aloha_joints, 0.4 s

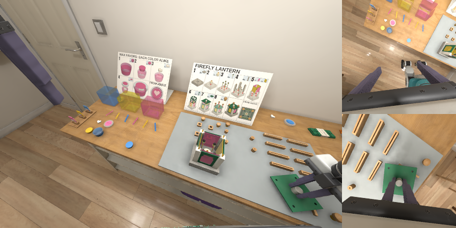R joints 114 119 -126 126 -109 85 -81, 226 -481 40, 0 -1 -100, -100 -4 0, 24. L joints 155 57 -118 108 -49 108 -121, 331 290 403, 0 0 -100, 18 -98 0, 128. Torso joints 372. Base. Camera 151 -3 543, 70 -3 -72, -4 -100 0
[2.714, 0.999, -2.059, 1.890, -0.863, 1.880, -2.105, 1.00, 1.987, 2.079, -2.200, 2.204, -1.895, 1.483, -1.408, 0.19, 0.372, 0.000, 0.000, 0.000]

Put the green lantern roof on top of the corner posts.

[2.714, 1.000, -2.060, 1.891, -0.864, 1.881, -2.105, 1.00, 1.984, 2.075, -2.153, 2.222, -1.866, 1.521, -1.399, 0.12, 0.372, 0.000, 0.000, 0.000]
